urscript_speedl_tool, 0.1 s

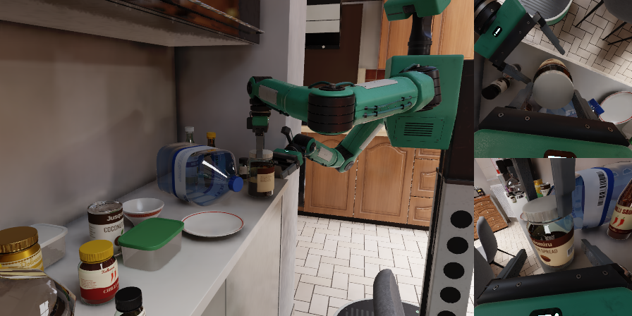R 113 318 1201, -67 34 -67, -71 0 71, 110. L 79 243 1171, 1 100 0, -13 0 -99, 77. Camera 1316, 0 22 98, 100 0 0

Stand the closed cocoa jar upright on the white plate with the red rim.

speedl(in_tool([-0.019, -0.028, -0.107, 0.04, -0.08, -0.06]), a=5) # right
rq_move(0) # right
speedl(in_tool([0.057, 0.163, -0.076, 0.01, 0.01, -0.24]), a=5) # left
rq_move(115) # left
